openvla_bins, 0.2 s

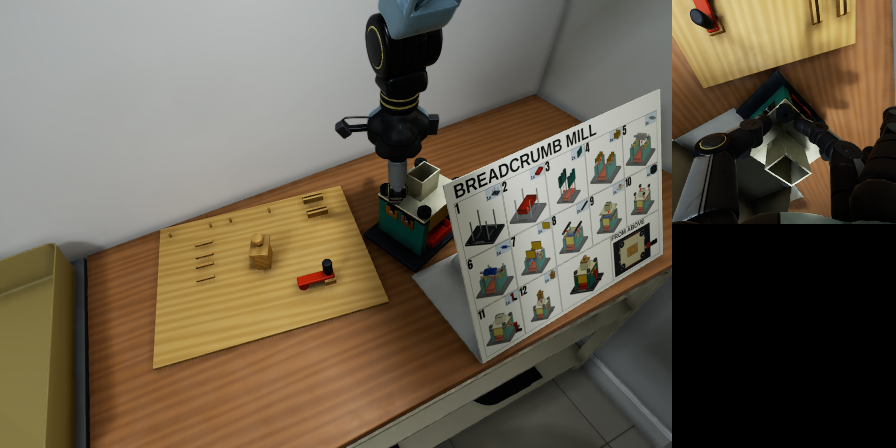R 112 -77 741, 8 62 78, 5 -78 62, 28, tips 0 -28 176, 30 124 157, 0 24 178, -30 122 159. Base. Camera 653, -8 -67 -74

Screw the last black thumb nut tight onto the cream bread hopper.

117 123 134 128 128 128 49 128 128 128 128 128 128 128 130 128 128 128 128 128 128 128
